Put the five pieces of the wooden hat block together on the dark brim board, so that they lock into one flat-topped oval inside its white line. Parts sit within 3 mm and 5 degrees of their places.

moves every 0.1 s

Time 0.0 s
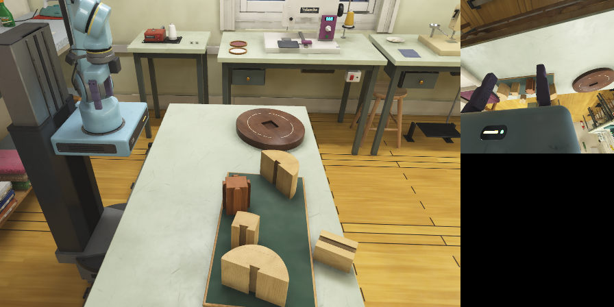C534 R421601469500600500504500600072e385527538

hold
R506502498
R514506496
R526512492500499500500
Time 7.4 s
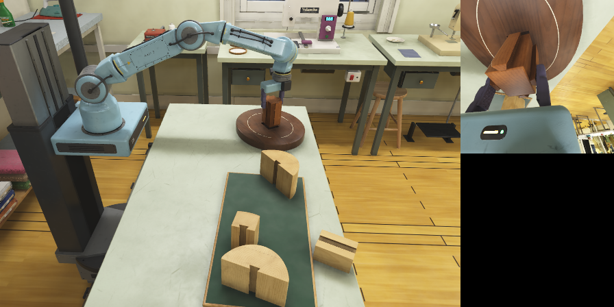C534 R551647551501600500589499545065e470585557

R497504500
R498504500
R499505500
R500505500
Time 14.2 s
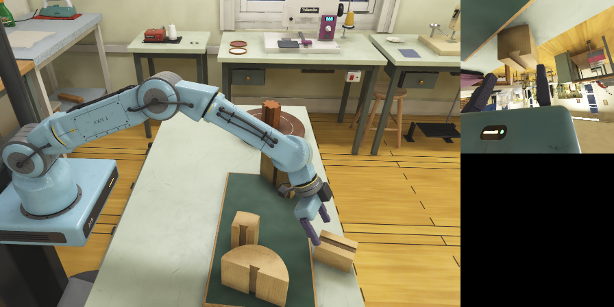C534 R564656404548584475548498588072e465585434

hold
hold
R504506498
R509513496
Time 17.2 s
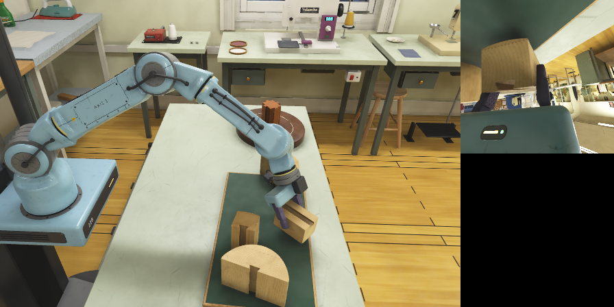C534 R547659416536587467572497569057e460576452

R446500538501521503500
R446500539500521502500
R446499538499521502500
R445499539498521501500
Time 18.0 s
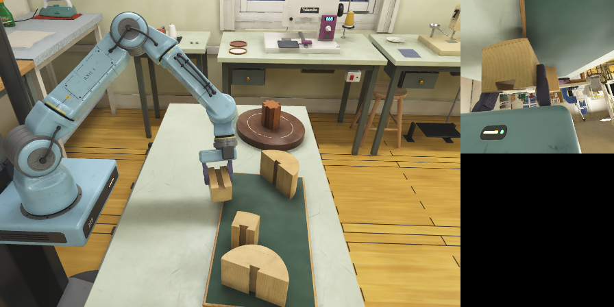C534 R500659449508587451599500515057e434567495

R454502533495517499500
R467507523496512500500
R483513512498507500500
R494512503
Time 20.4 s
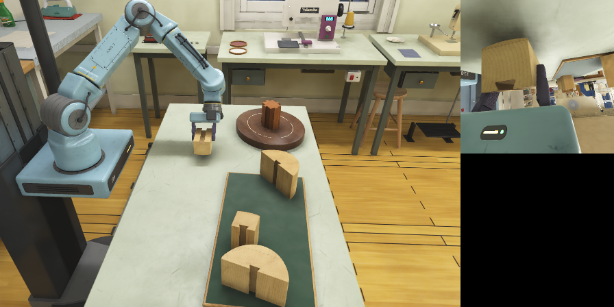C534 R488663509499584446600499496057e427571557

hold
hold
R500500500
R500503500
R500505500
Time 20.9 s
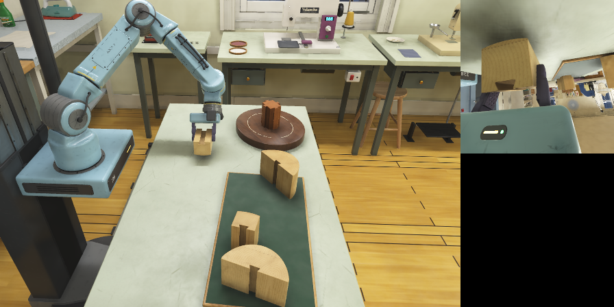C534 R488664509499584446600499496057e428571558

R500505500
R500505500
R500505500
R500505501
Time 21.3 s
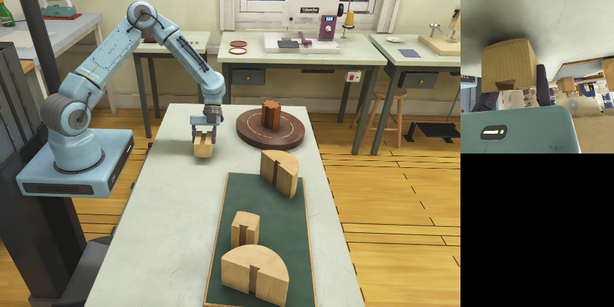C534 R488667509499584446600499496057e429573558

R500505501
R500505500
R500504499
R500504500
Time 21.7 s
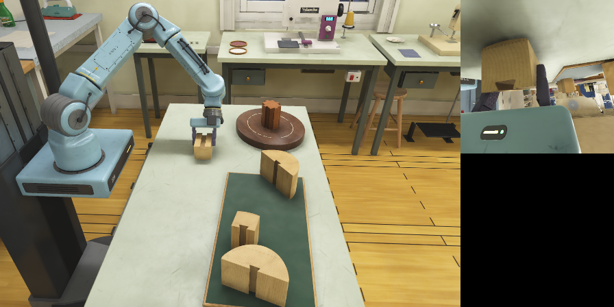C534 R488669509499584446600499496057e429574559

hold
R500500500
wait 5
R500500500500500500515
hold
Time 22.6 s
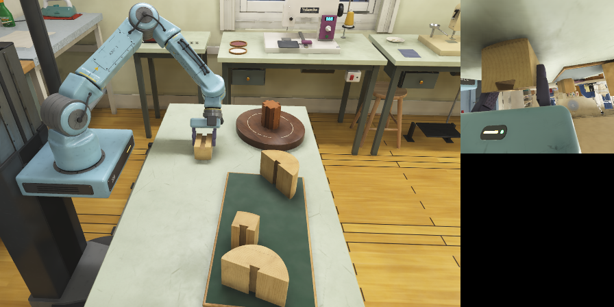C534 R488669510499584446600499496061e430574559

hold
hold
R500500499
R501499499504500500500
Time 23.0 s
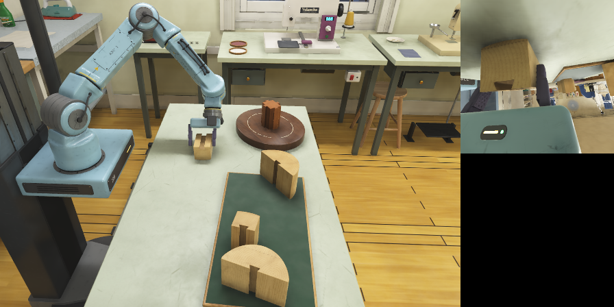C534 R488669509499584446600499496072e430574559

R504499498509500499500
R504499497516500499500
R502499496523500500500
R501497495526500499500
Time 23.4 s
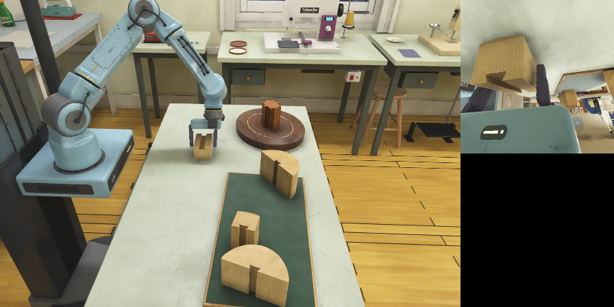C534 R489669508499594466600500496072e434564544

R500497496527500499500e512469437
R499498497528500499500e511478443
R500498496528500499500e512486449
R500499496528500499500e513493452
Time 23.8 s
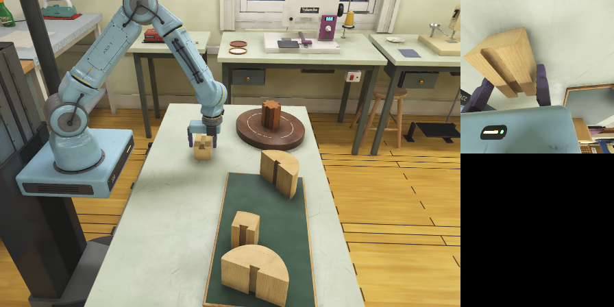C534 R489668507501600506600500496072e439554520

R500500496528500499500e514498450
R500501496528500499500e515502446
R500501496529500499500e517506444
R500502496529499499500
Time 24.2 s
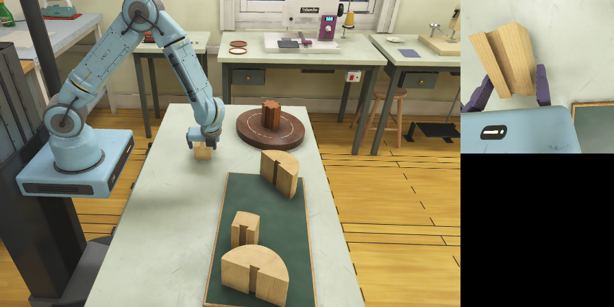C534 R489668505502589545600500495072e446554498

R500503496529499498500
R500503496528500499500
R499504496528500499500
R500504497525500499500
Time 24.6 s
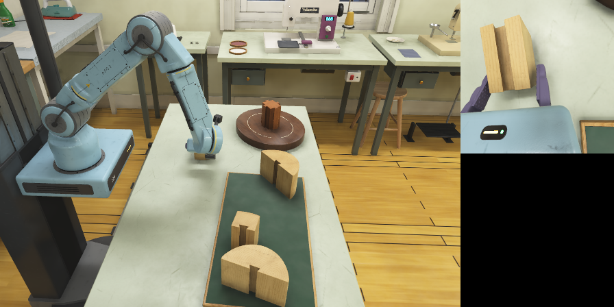C534 R489669503504564577600500496072e453563476

R500502497518500499500
R500501498512500500500
hold
hold
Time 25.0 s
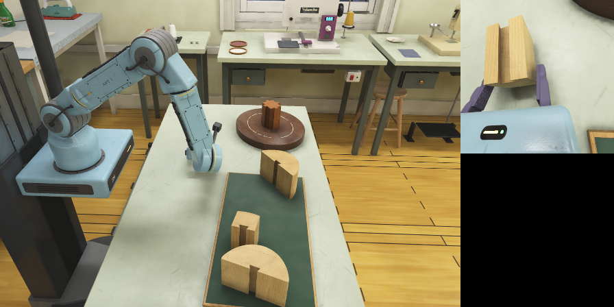C534 R489670502504548588600500496072e456570466

hold
hold
R497499500500499498500
R494499500500499497476
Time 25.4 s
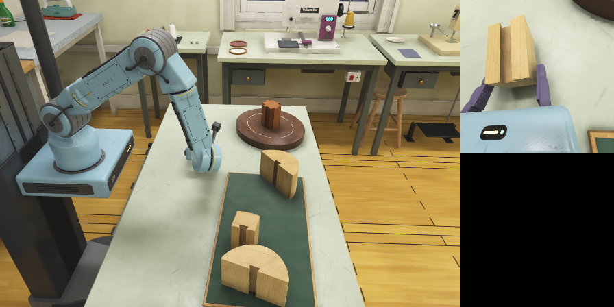C534 R488669502504548588600498496072e456570466

hold
hold
R500500500
hold
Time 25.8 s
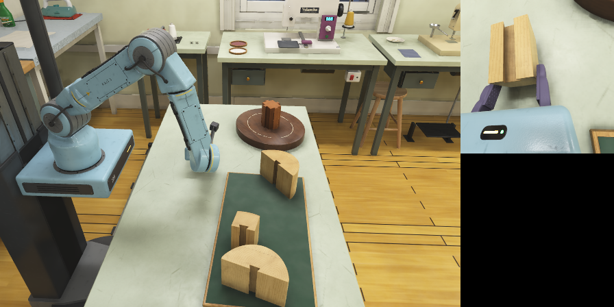C534 R488669502504548588600497496057e455570466

hold
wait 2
R500489500
R500477500
R499462500
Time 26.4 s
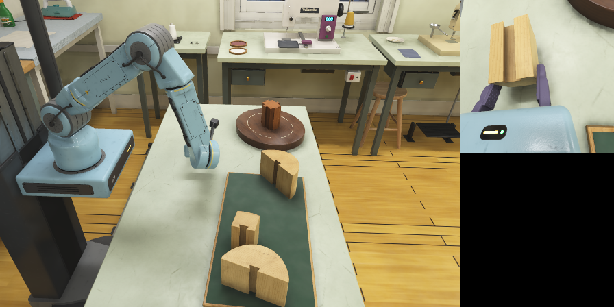C534 R488664502504548588600497497057e453566467

R500451500
R500446500
R501443501500499499500
R504442504499498496500
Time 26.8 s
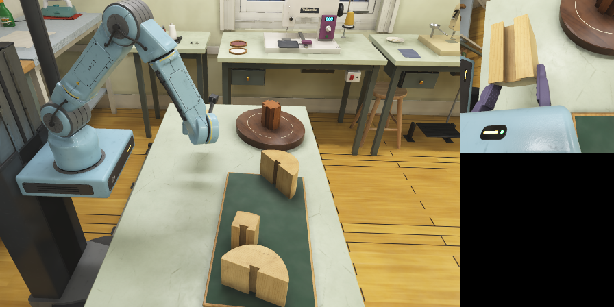C534 R488642502504549587600497497057e439551471

R508444508497497492500
R517448515493494485500
R525456521490490478500
R531470527488487474500
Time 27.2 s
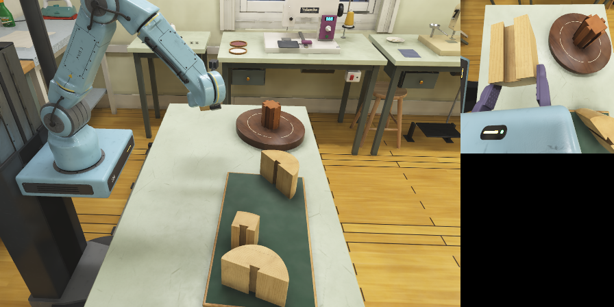C534 R494619508507556583597475508057e427541479

R533484529486486472500
R534494530484485471500
R533500530483484472500
R534502530482482473500
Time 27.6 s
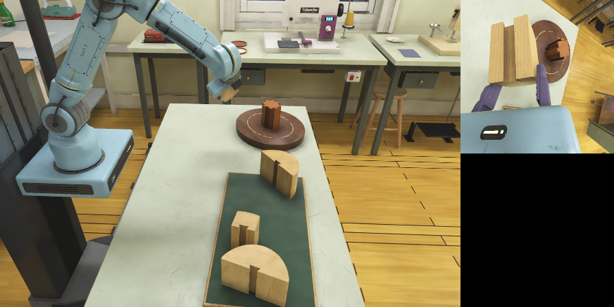C534 R509615521516569571574444538057e429541487

R535502530482481475500
R535502530481480475500
R534503530481480476500
R534502529480480478500
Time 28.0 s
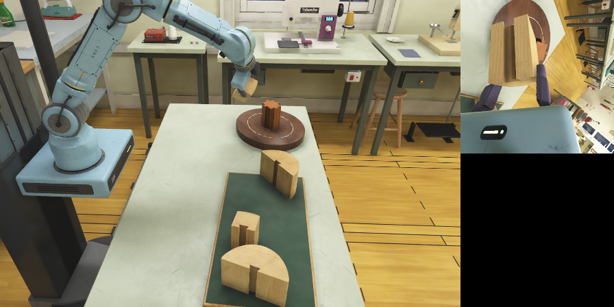C534 R523615534525579556534439571057e435546495

R534502529479479479500
R534502529478478480500
R535502529478478481500
R534502529477477483500
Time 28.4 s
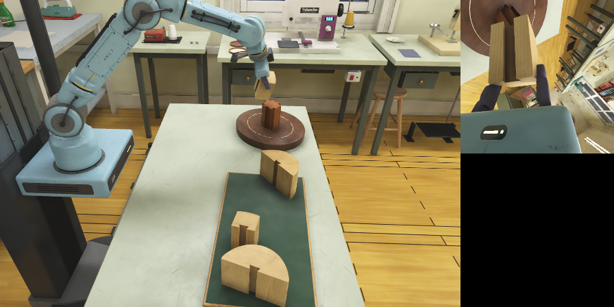C534 R538615547534585539491461592057e444554507

R534504529477477484500
R530510526479480487500
R525517520482484490500
R515521512489490494500
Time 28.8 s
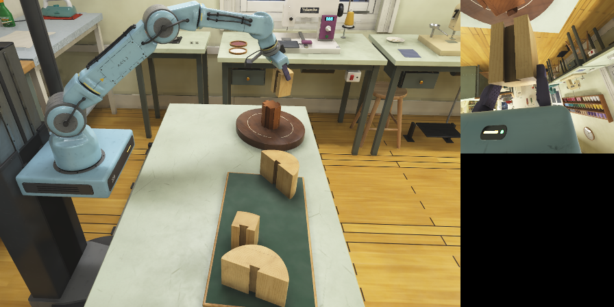C534 R551619558542588524458495591057e453568519

R506520504495496497500
R501512499
R500505499
hold
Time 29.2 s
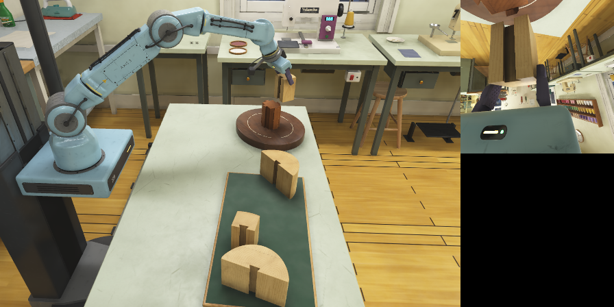C534 R552624560543587522455500589057e454570521

hold
R500500500
R500502500
R500504501
R500505501
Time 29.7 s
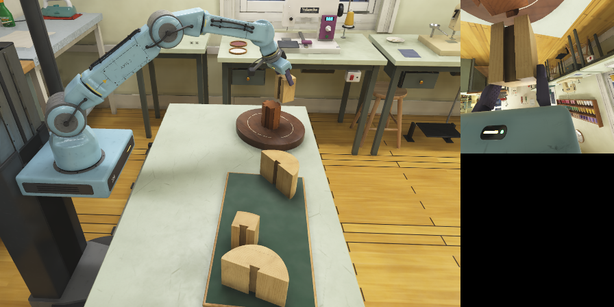C534 R553625560543587521455500589057e454571521

R499505501501500500500
R499505501
R500505500
R500506500
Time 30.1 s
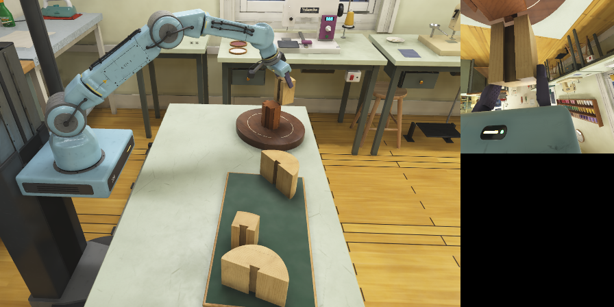C534 R552628560543587522455500589057e454571521

R500506500
R499505500
R499505499
hold
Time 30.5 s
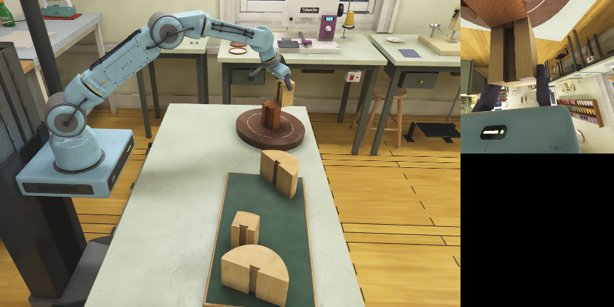C534 R552630560543587522455500589057e455571521

hold
hold
R500509500
R500519500
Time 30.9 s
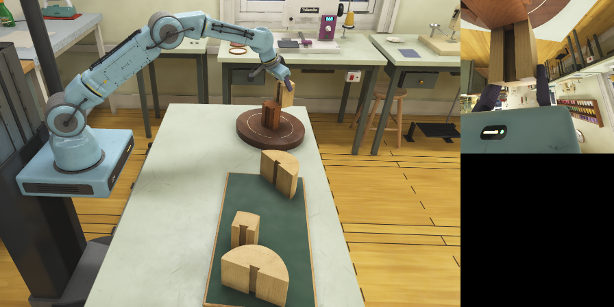C534 R552632560543587522455499589057e455571521

R500526500
R500528500
R500528500
R500527500
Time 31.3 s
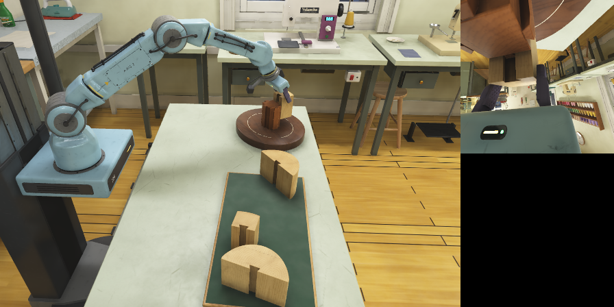C534 R552644560543587522455499589057e457575521

R500521500
R499514500
R499506500
hold
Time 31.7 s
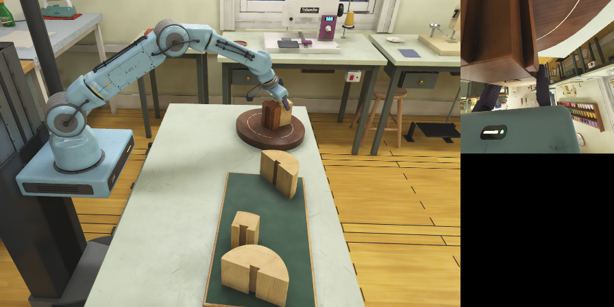C534 R552650560543587522455500589057e458577522

hold
R500501500500500501515
hold
hold
hold
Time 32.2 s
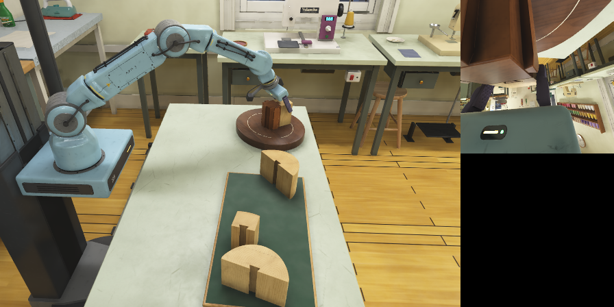C534 R552651560543588522455499589072e459578522

hold
hold
R499489502
R498478501500501500500
R495473489502505502500
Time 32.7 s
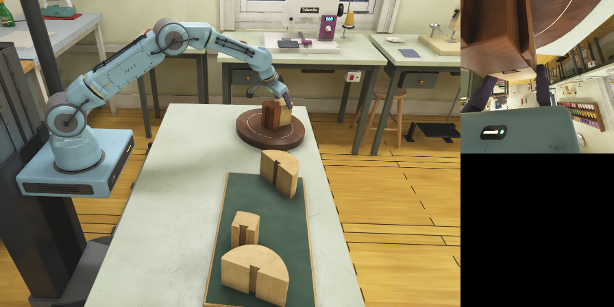C534 R552646560543588522456499590072e457575522

R494477472504511505500
R492486453506517508500
R489495440507522510500
R488500434507524510500
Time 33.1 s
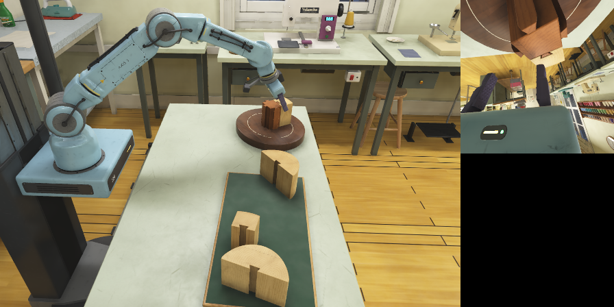C534 R548639542538590519479488597072e454566513

R487501435507525510500e493485476
R487501435507525510500e495488478
R488501435507525510500
R488500434506525510500
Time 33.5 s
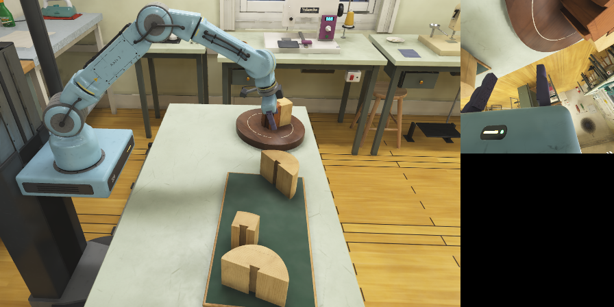C534 R543640513532593516519477595072e451561502

R487501434505525509500
R488500435504525509500
R488501434504526509500
R488501435503526509500
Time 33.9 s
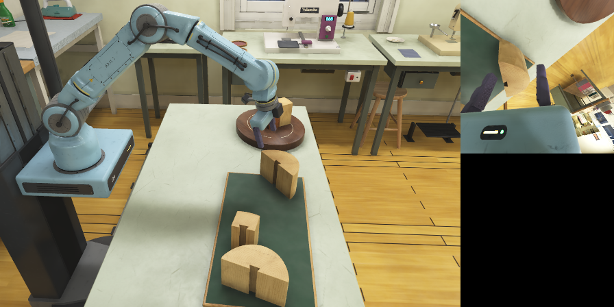C534 R537640484524596512557476579072e451560492

R487501435503526508500
R488500435503526508500
R488500434502526508500
R488501433501526508500
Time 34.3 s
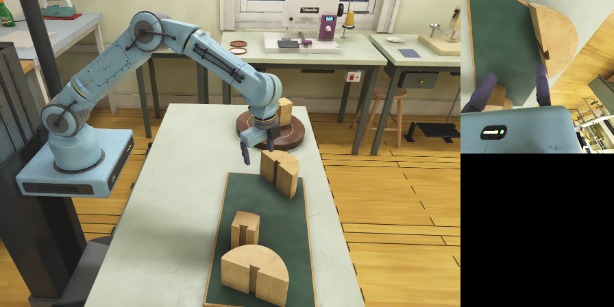C534 R532640455516598508585482549072e453563482

R488501435501526507500
R487501434501527507500
R487501434500527506500
R488500435499526506500
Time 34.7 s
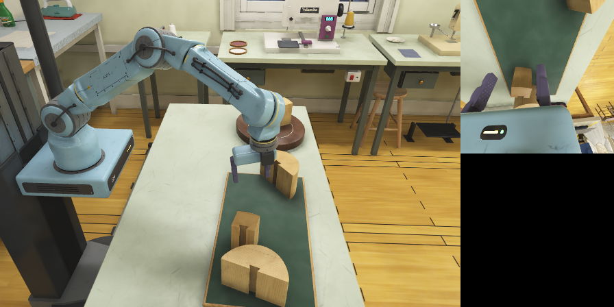C534 R527640427508600505599491511072e457571469

R488501436499526506500
R489502441499524505500
R491503452498520504500
R494507469498513502500
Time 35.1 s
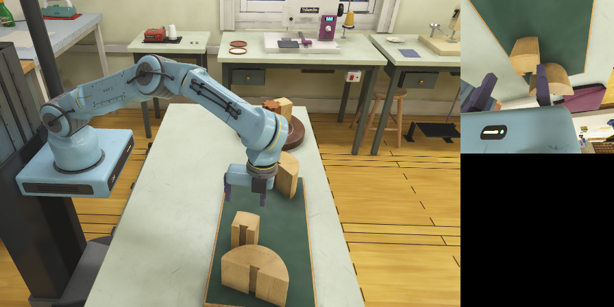C534 R522641402501600501597499475072e459584454

R497512484499506501500
R500509495500502500500
hold
hold
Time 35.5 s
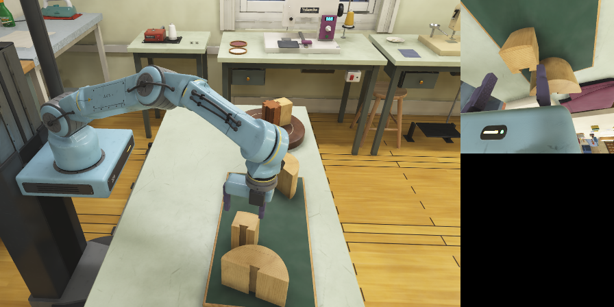C534 R521644398500600501595500470072e460588451

hold
R502510501
R503519501499499501500
R503523501
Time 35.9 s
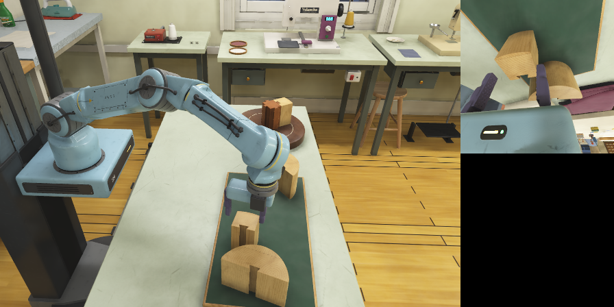C534 R522649398500600500596500470072e461589451

R501520500
R497518501
R495514501
R497507501
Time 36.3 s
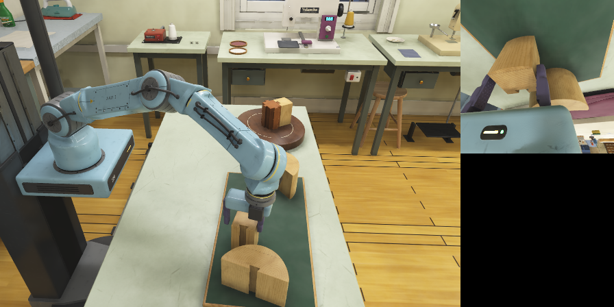C534 R521656398500600500596500470072e462591452

hold
hold
R500500500500500500476
hold
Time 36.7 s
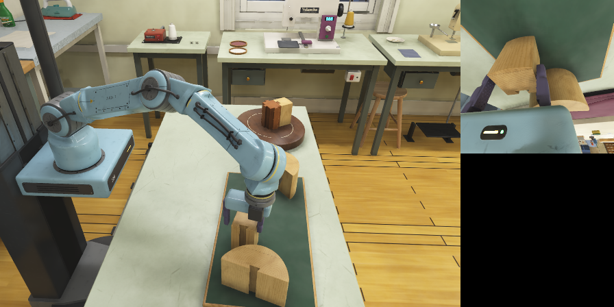C534 R521657398500600500596500470069e462591452

hold
hold
hold
hold
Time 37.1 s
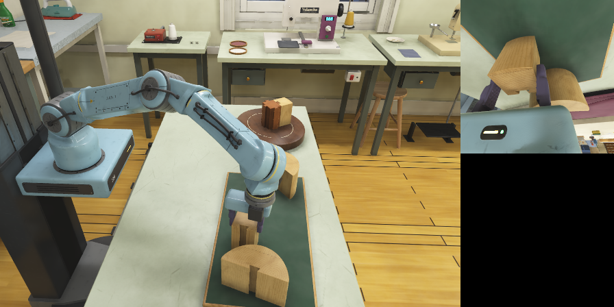C534 R521657398500600500596500470057e462591452

hold
hold
R500490501
R500477502500499500500
R500462509500496500500
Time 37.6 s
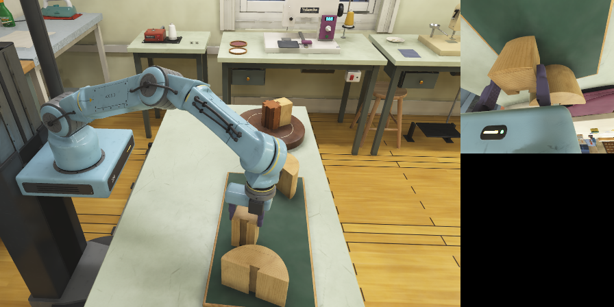C534 R521650399500600500596500472057e461589452

R501455519500492500500
R502458536500484500500
R503468551500477500500
R504481562501473501500e493468543
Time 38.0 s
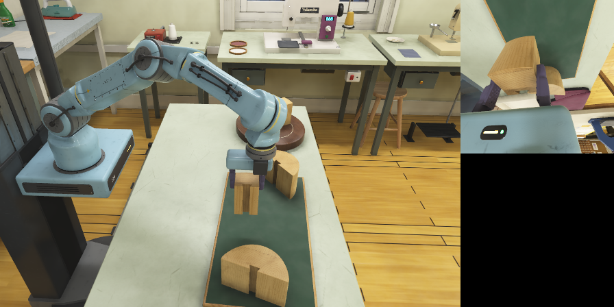C534 R522634416501600500600499499057e458575463

R504489568501470501500
R503493567500470500500
R503493567500470500500
R504493568500469501500
